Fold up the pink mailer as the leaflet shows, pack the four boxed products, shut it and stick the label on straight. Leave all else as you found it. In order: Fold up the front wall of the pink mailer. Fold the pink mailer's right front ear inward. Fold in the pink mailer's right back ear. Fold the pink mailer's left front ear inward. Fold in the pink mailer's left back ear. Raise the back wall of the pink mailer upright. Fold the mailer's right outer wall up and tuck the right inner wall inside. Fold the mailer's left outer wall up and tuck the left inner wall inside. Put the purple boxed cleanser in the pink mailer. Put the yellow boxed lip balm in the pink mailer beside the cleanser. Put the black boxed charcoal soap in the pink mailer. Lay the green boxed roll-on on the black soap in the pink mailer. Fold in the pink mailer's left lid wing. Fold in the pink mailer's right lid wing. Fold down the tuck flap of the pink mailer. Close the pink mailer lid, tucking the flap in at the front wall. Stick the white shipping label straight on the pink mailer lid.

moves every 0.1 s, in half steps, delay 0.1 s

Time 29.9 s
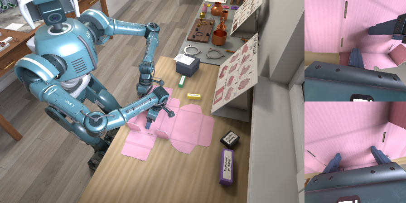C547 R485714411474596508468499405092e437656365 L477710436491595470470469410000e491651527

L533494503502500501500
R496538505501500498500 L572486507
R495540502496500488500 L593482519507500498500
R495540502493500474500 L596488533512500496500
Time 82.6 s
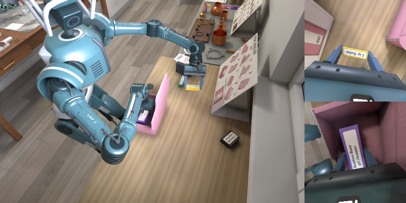C547 R479709420506598520595500469050e459651336 L545694449494593463401500516073e493643521

R499406497500502500500 L466392500500498500500e500450523
R496396492499504502500 L466394500
R490394479499512502500 L464394500499496502500
R483396466497522501500 L462398494499492502500
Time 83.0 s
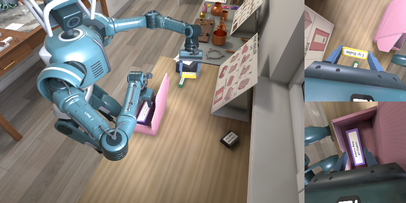C547 R479689419507598520594500467050e461642335 L537669449495593463401501515073e493633526

R478400456497528501500 L449406483500484500500
R478404449499532502500 L438418471500474500500
R482410438499538502500 L428436459499462502500e497458501
R488420428499544502500 L421454448499452502500e498456493
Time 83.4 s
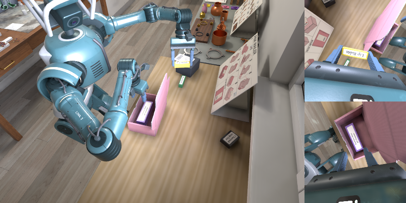C547 R474668409510598518585501448050e456631329 L525650445501593463400501500073e492625529

R500454413499554502500 L418474440500446500500
R513490400499560502500 L415488435500442500500
R526526399497560501500 L416496433499440502500
R533550404497556501500 L416500433497440501500
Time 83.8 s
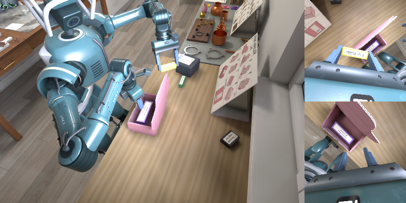C547 R475660390515598513559501419050e440626319 L508645433515593466408501462073e492616525

R536562409499552502500 L415500435497440501500
R537564411499550502500e440512482 L415500435499438502500
R536566413497550501500 L420508434500438500500
R536566413497550501500 L423522436500440500500e482456385
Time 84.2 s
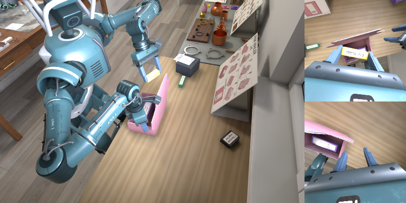C547 R483673371517598506524501403050e425630313 L490645419528593475433500426073e493607508

R534566412497550501500 L440548442499446502500
R532560418498546499500 L463574450499452502500
R521540448500530500500 L492594465497468501500
R509514482 L515602478498482499500
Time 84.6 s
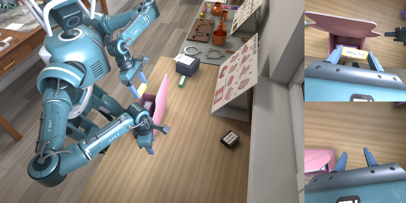C547 R489686354517599499490500400050e419632312 L479657407535593487464501407073e490603485

L528604489
L533606491500496500500e510554489
L536606494e509554493
L534598495e507550494
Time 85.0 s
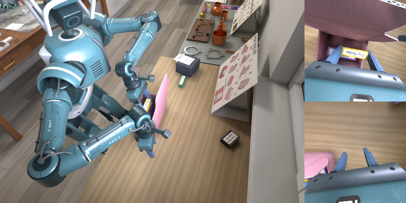C547 R490687353517599498488500401050e419633312 L486679404536593489470501405073e492613480

L520560497e503530497
L507522498
hold
hold
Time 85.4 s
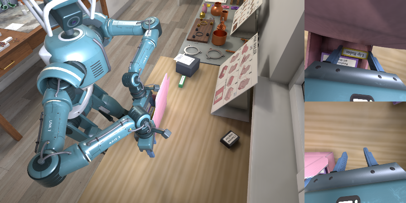C547 R490687353517599499489500401050e419633312 L489690404536593489470500405073e493620479

L503532503499498502500
L505566504
L503582503
L499578502
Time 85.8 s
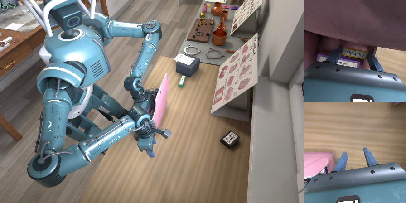C547 R490687353517599499489500401050e419633312 L490697404535593489471500404073e493624478

L497562501e496530488
L498542499
L500520500
hold
